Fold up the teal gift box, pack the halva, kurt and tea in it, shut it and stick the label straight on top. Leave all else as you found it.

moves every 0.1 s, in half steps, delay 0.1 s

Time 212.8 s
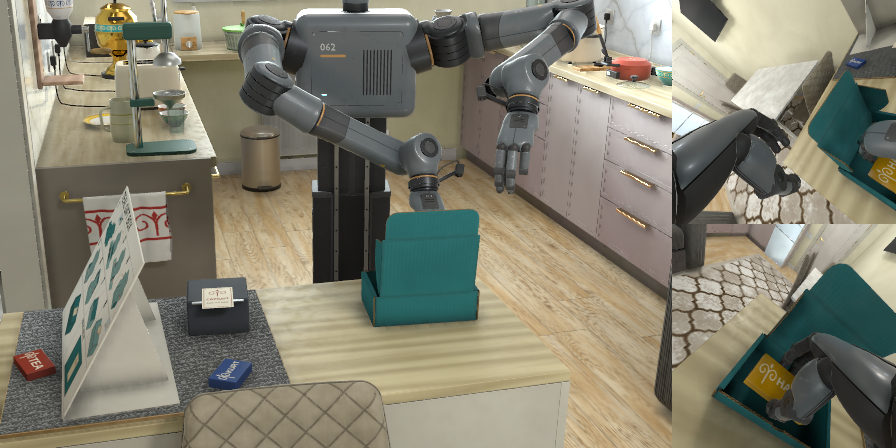C519 R552673679498600507515508401047t517515624i526579625m506578625r485577621e465586704 L584622666500600500526500597043t517483624i526423624m506423625r487460567e635554767

R501554489
R500552497e513528510
R498550501e515524509
R500550503e514526512
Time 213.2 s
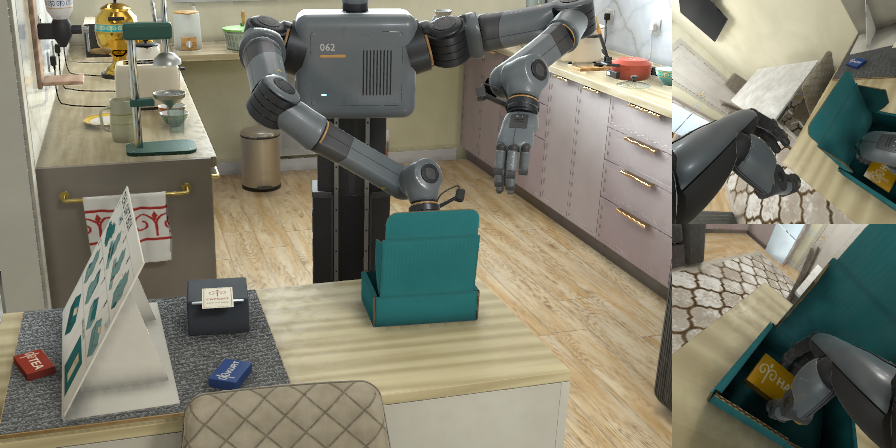C519 R552683678498600507515507401047t517515624i526579625m506578625r485577621e468592707 L584622666500600500526500597043t517483624i526423624m506423625r487460567e635554767

R500546500
R500528500
hold
hold
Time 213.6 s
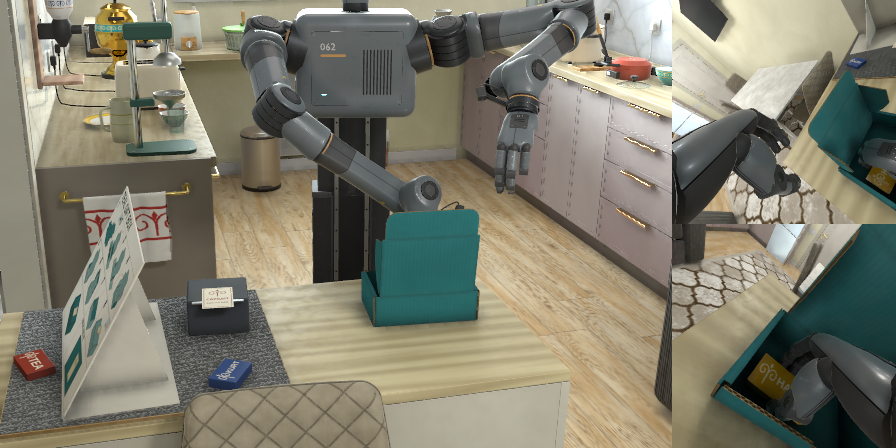C519 R552690678498600507515507401047t517515624i526579625m506578625r485577621e470596708 L584622666500600500526500597043t517483624i526423624m506423625r487460567e635554767

hold
Rt499510499i500496499
hold
hold
R500498500
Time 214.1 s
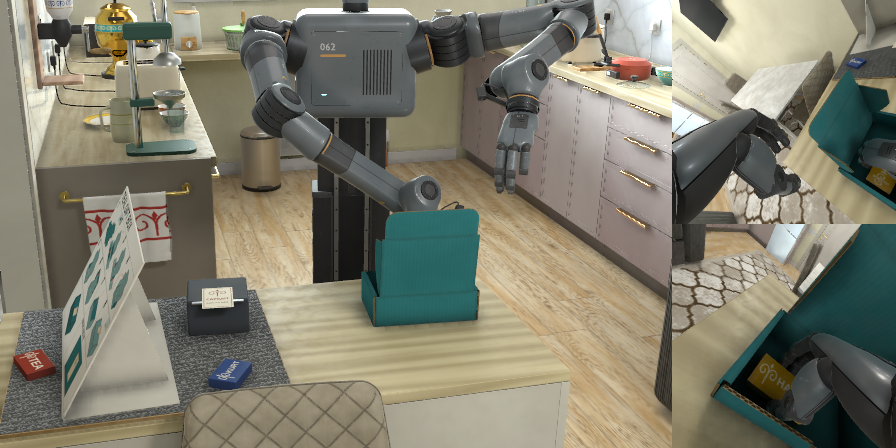C519 R552690678498600507515507401047t517515624i526579624m506578625r485577621e470596708 L584622666500600500526500597043t517483624i526423624m506423625r487460567e635554767

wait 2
R500494500t500505500i500498500m500498500r500499500
R500486500t501500500i500500501m500499500r500499500
R500470500t500499500i500501500m500501500r500501500
R500458500t500499500i500502500m500502500r500502500
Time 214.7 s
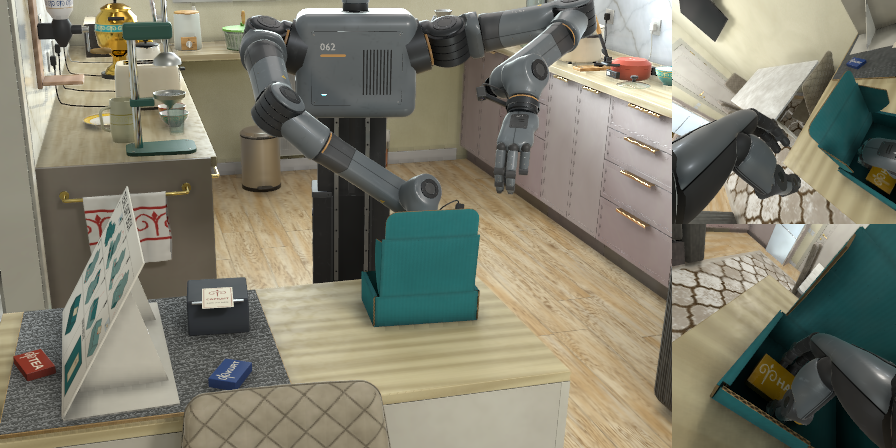C519 R552686678498600507515507401049t517513624i527579625m506578625r485577621e469595708 L584622666500600500526500597043t517483624i526423624m506423625r487460567e635554767

R498452501t499498500i500502500m500503500r500503500
R500452503t500497500i500503500m500503500r500504500e493468488
R498454501m500503500r500505500
R500456500t500499500
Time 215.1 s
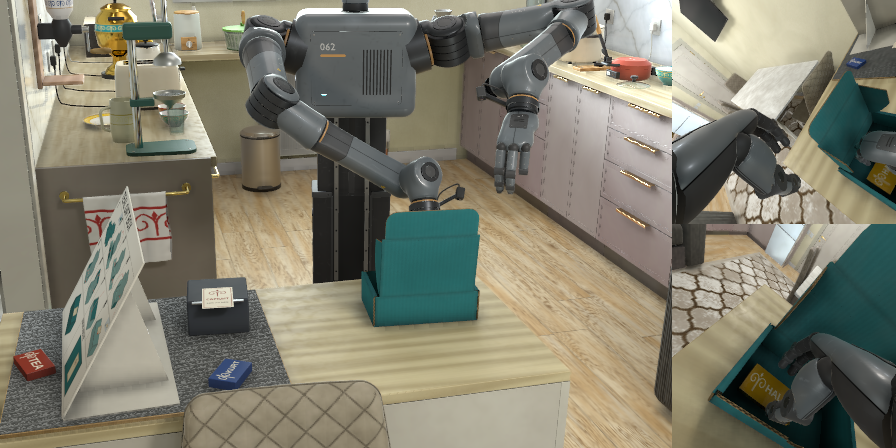C519 R552676678498600507515507401055t517510624i527582625m506582625r484581621e466588705 L584622666500600500526500597043t517483624i526423624m506423625r487460567e635554767

R502472499
Rm500501500
hold
hold
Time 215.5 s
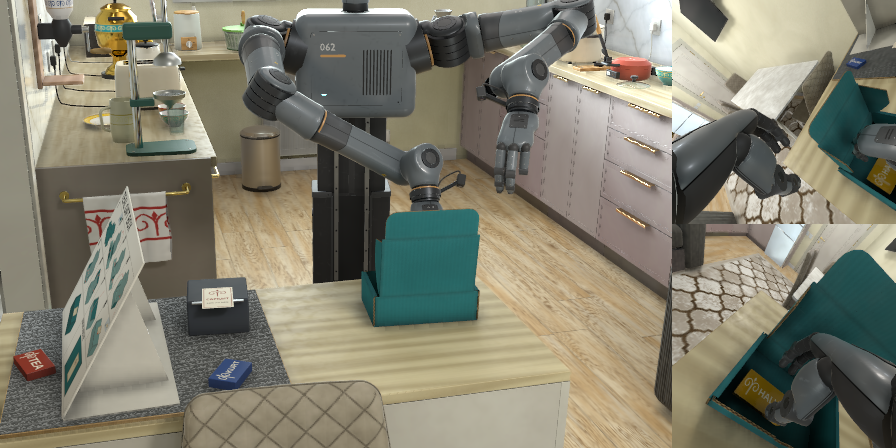C519 R553672678498600507515507401056t517510624i527583625m506583625r484583621e466587705 L584622666500600500526500597043t517483624i526423624m506423625r487460567e635554767

hold
R497458513t500497500i500503500m500503500r500503500
R495416522t500492500i501508500m500508500r499508500e477450488
R489400524498500501500t500486500i501513500m500514500r499513500e477440488
R486400524t500483499i502516500m500517500r499515500e472442491
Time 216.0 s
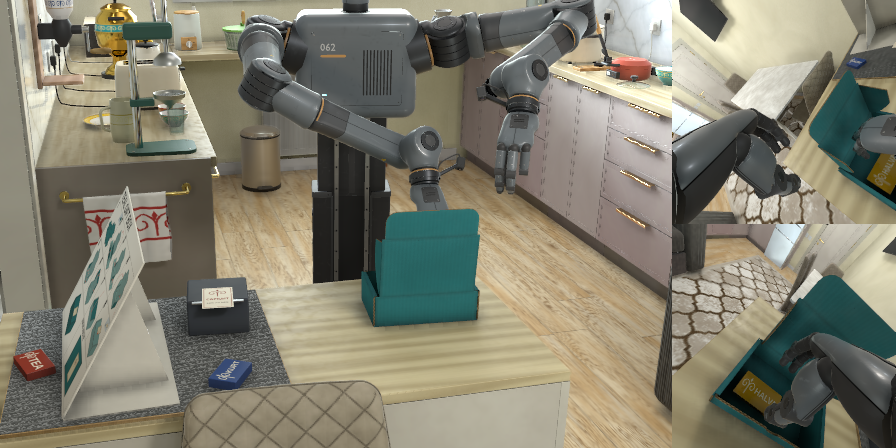C519 R551655682498600506516507401077t517500624i528593625m506593625r483593621e462578703 L584622666500600500526500597043t517483624i526423624m506423625r487460567e635554767

R479402522r499512500e469446494
R471404521e461446496
R463406517e453444499
R455408511
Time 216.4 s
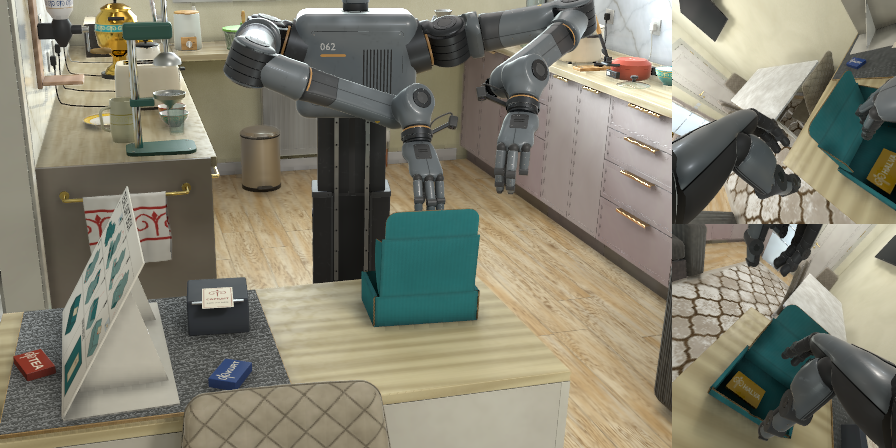C519 R546637686498600506516506401095t516491623i529602625m506603625r482602621e453567702 L584622666500600500526500597043t517483624i526423624m506423625r487460567e635554767

R445416496500502500500
R436428477498506501500
R434442456498508501500
R433460439498508501500
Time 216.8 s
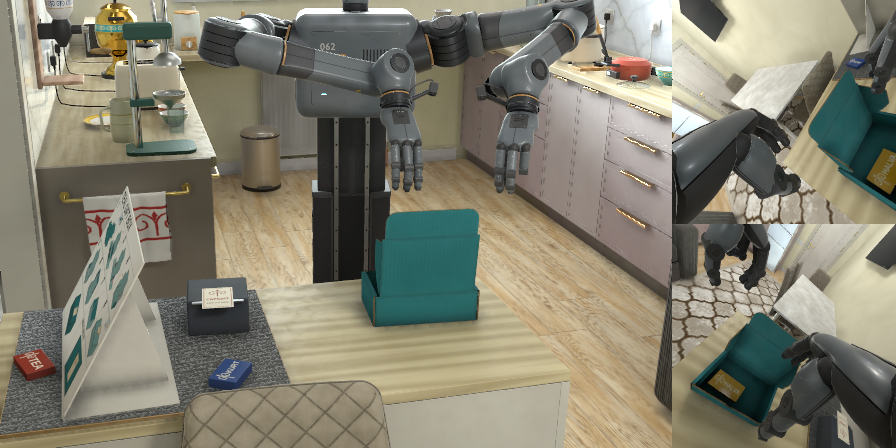C519 R533620682499600505512505401095t516491623i529602625m506603625r482602621e439559705 L584622666500600500526500597043t517483624i526423624m506423625r487460567e635554766

R432474429498510501500e447482520
R434482425497510500500e452484520
R436484423496510501500
R436484423496510501500
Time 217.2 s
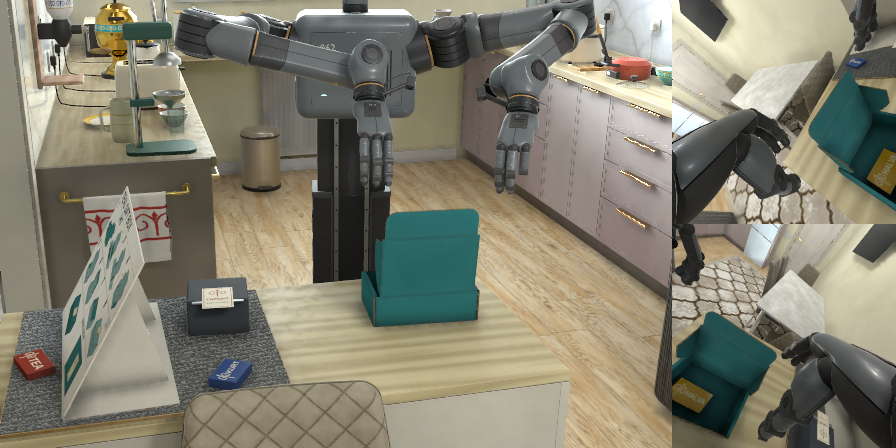C519 R518616665499600503505503400095t516491623i529602625m506603625r482602621e428556709 L584622666500600500526500597043t517483624i526423624m506423625r487460567e635554767

R436484423497510500500
R436484423497510500500
R437484425496510501500
R441484430496510501500e485494510
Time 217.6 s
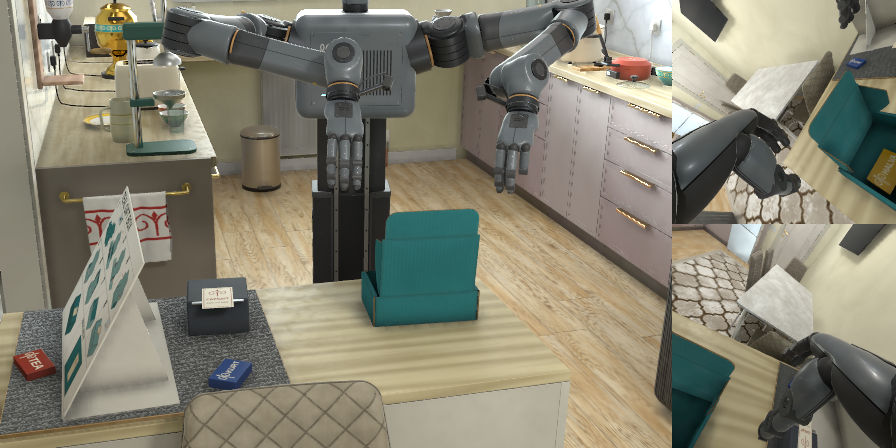C519 R501612646499600501496501400095t516491623i529602625m506603625r482602621e422556712 L584622666500600500526500597043t517483624i526423624m506423625r487460567e635554767

R463490458497506500500
R487496487
hold
hold
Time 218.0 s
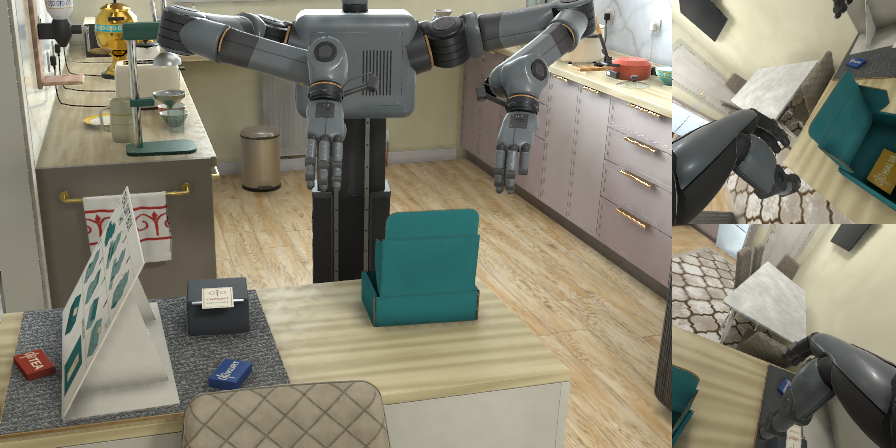C519 R498611643499600500494500400095t516491623i529602625m506603625r482602621e420555713 L584622666500600500526500597043t517483624i526423624m506423625r487460567e635554767

hold
hold
hold
R501502502
hold
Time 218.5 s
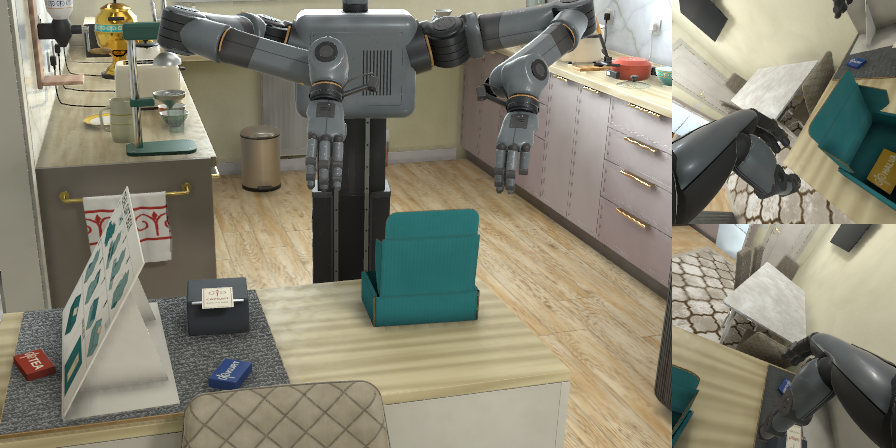C519 R498611643499600500494500400095t516491623i529602625m506603625r482602621e421555713 L584622666500600500526500597043t517483624i526423624m506423625r487460567e635554767

hold
hold
B500500502
B500500507
B500500515
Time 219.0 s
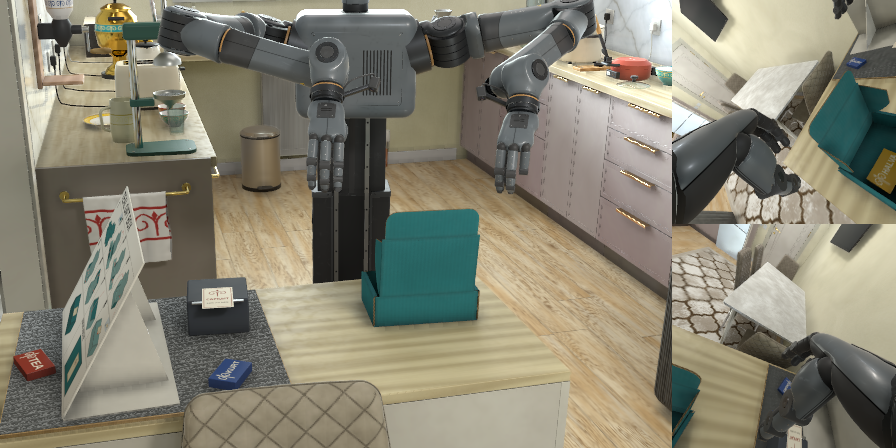C519 R500611643499600500496500400095t516491623i529602625m506603625r482602621e421555712 L585622667500600500525500597043t517483624i526423624m506423625r487460567e636554767

B500500523
L504500502 B499500531
R506498501 B499500537
B500500544
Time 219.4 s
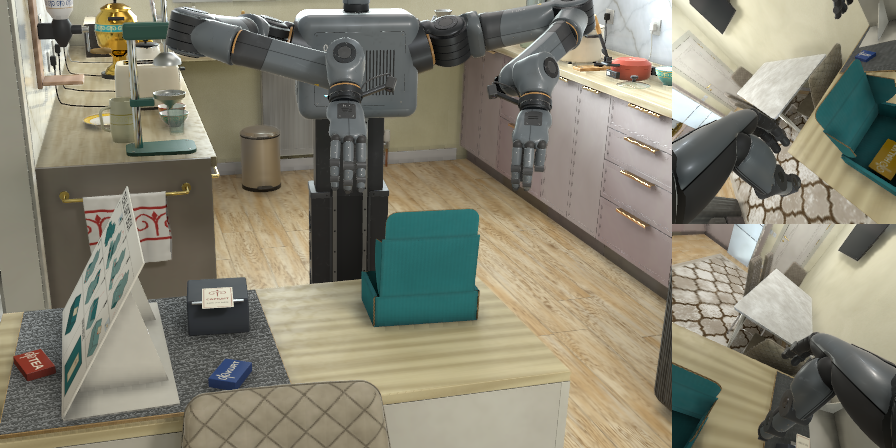C519 R513611643499600500504500400095t516491623i529602625m506603625r482602621e429555705 L596622674500600500517500599043t517483624i526423624m506423625r487460567e638554779

B500500549
L501500502 B499500555
B499500560
R501500502 B499500566
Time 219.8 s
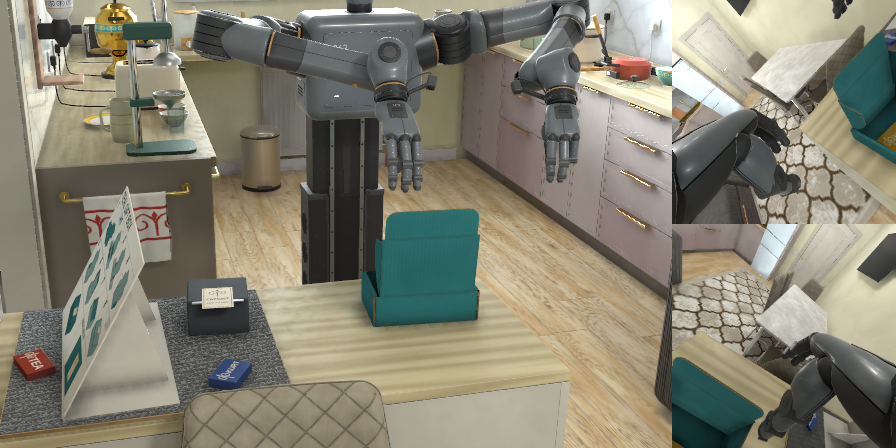C519 R539611645499600500520500402095t516491623i529602625m506603625r482602621e446555693 L616622690500600500500500600043t517483624i526423624m506423625r487460567e639554801

B499500570
B499500574
R501498502 L501500502 B499500577
B499500580
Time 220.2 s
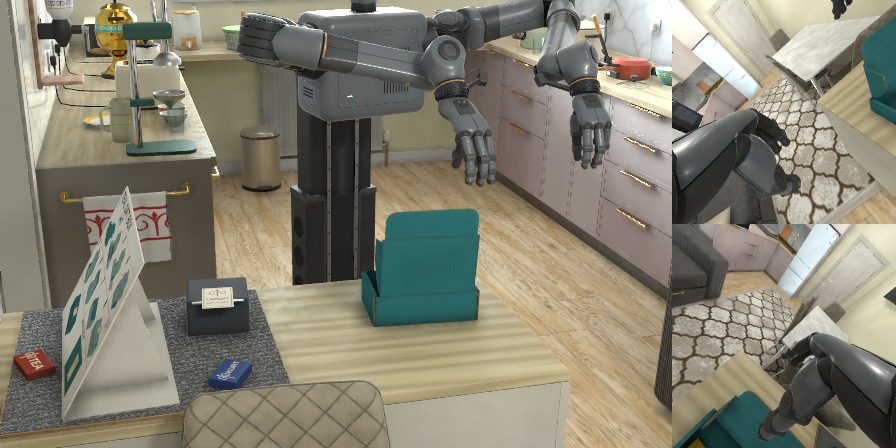C519 R573611657499600500542500409095t516491623i529602625m506603625r482602621e472555682 L638622717500600500478500598043t517483624i526423624m506423625r487460567e636554830

B499500581
B499500582
B499500583
R498500501 B499500583
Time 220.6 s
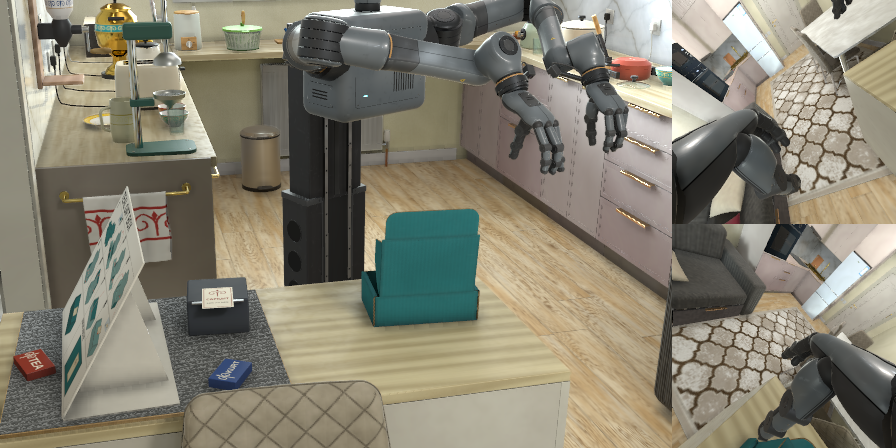C519 R607611677499600499563500422095t516491623i529602625m506603625r482602621e502555677 L654622752500600500455500589043t517483624i526423624m506423625r487460567e624554861

B499500582
B499500580
B499500578
B499500574
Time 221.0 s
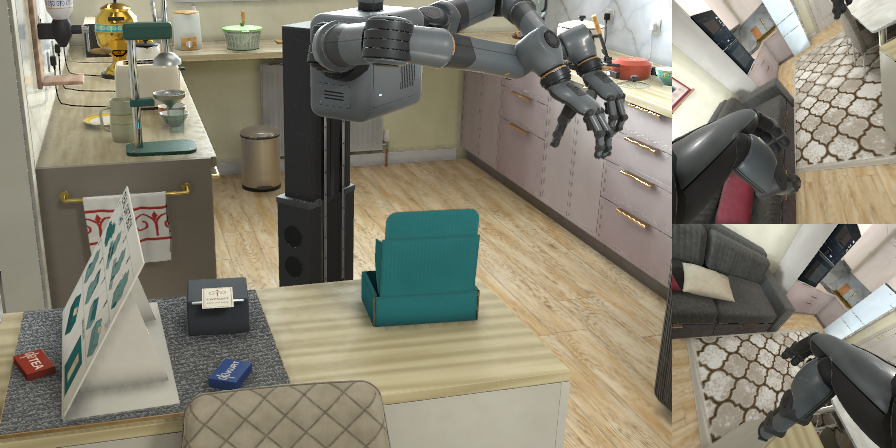C519 R636611709500600499582500442095t516491623i529602625m506603625r482602621e532555679 L662622794500600500432500573043t517483624i526423624m506423625r487460567e606554887

B499500571
B499500566
B499500561
L499498498 B499500555
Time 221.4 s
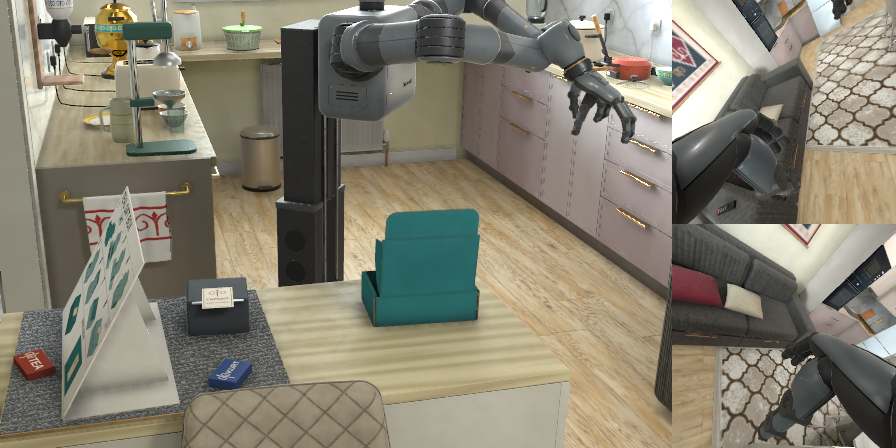C519 R650611733500600499591500458095t516491623i529602625m506603625r482602621e557555686 L660622821500600500420500560043t517483624i526423624m506423625r487460567e586554906

R497500497 B499500550
B500500544
L500500497 B500500537
B500500529
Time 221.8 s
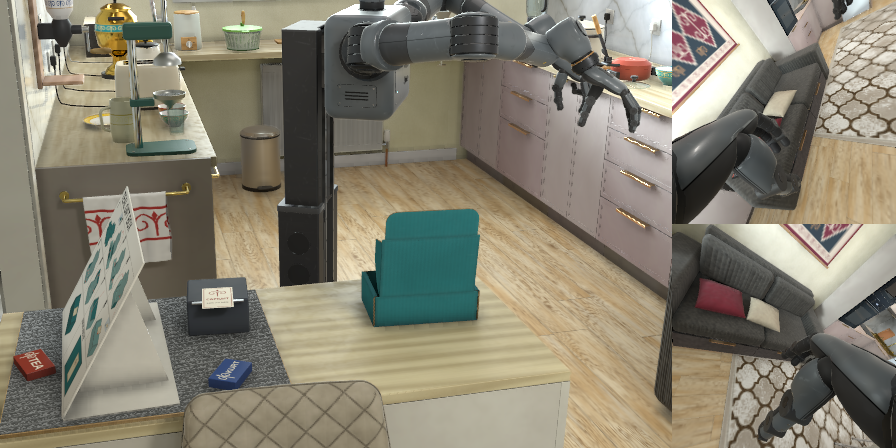C519 R658611755500600499596500472095t516491623i529602625m506603625r482602621e572555694 L655622844500600500412500548043t517483624i526423624m506423625r487460567e570554915

R500500497 L500500497 B499500522
B500500515
R497498497 L499498496 B500500508
B498500501
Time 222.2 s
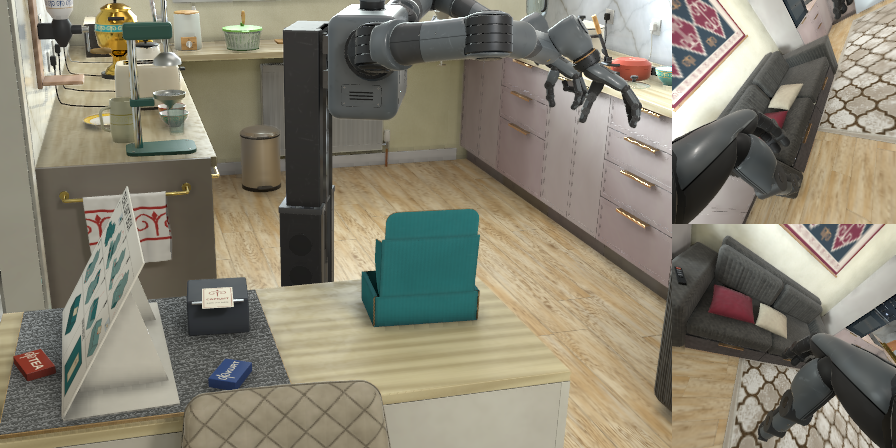C519 R660611761500600499597500476095t516491623i529602625m506603625r482602621e577555697 L653622849500600500410500544043t517483624i526423624m506423625r487460567e565554918

R500500497 B491500493
R499500498 B481500484
B470501474
R486494498 L487494497 B461501467
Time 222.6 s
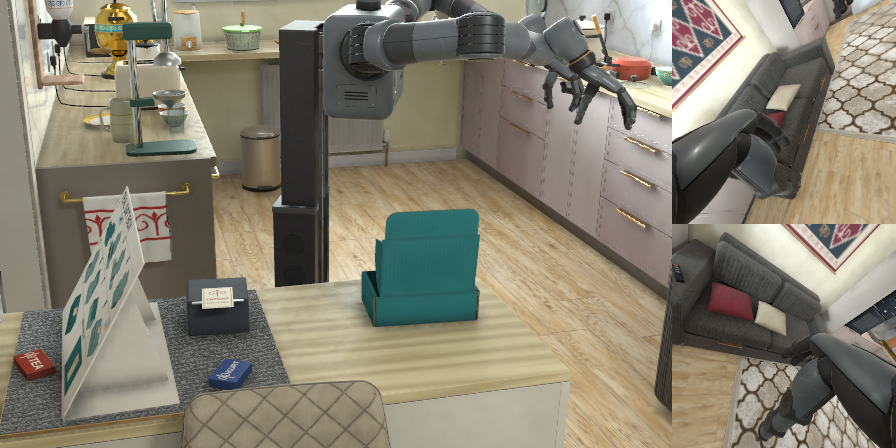C519 R652612755499600499596500472095t516491623i529602625m506603625r482602621e565555696 L649623844500600500412500548043t517483624i526423624m506423625r487460567e562554917

B453502463
B447502458
R497498500 B442502453
B437503451
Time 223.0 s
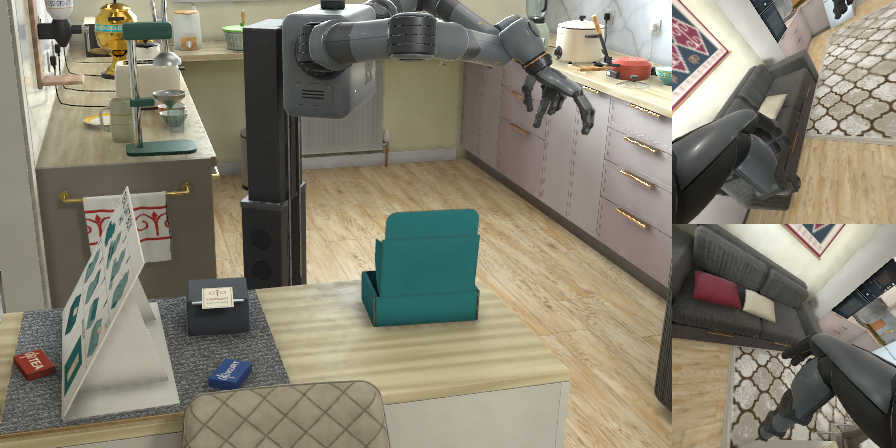C519 R616611740500600499591500458095t516491623i529602625m506603625r482602621e528555694 L627622828500600500420500560043t517483624i526423624m506423625r487460567e554554914

B434503448
B433503447
B434503448
B436503449
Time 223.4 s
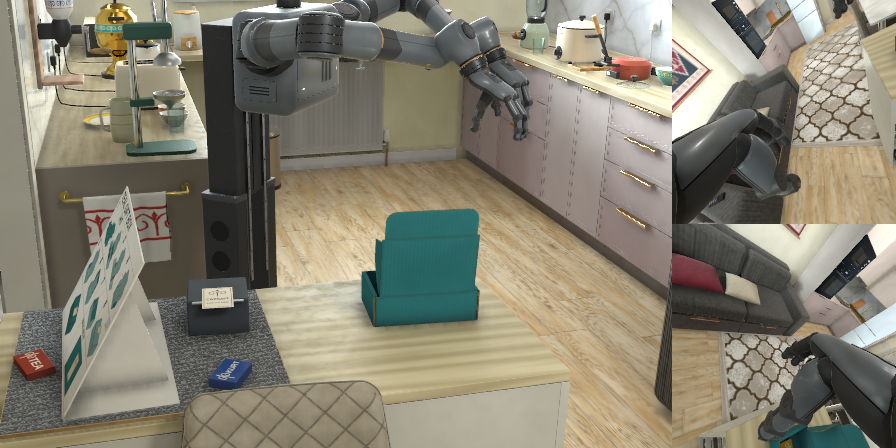C519 R580611730500600499584500445095t516491623i529602625m506603625r482602621e481555699 L603622816500600500430500571043t517483624i526423624m506423625r487460567e543554911

B439503452
B445503456
B451502461
B458502469
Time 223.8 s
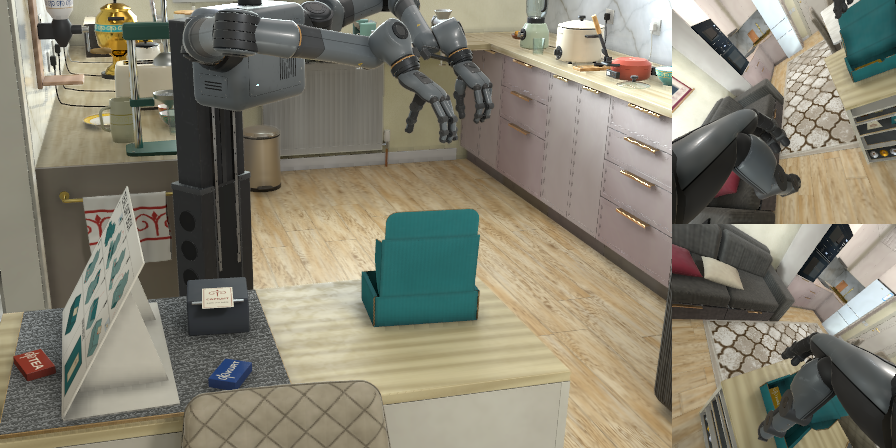C519 R545611726500600499575500434095t516491623i529602625m506603625r482602621e442555709 L580622808500600500441501580043t517483624i526423624m506423625r487460567e534554910

R506502501 B467501476
B476501482
L507504499 B486501490
R509504498 B497501495
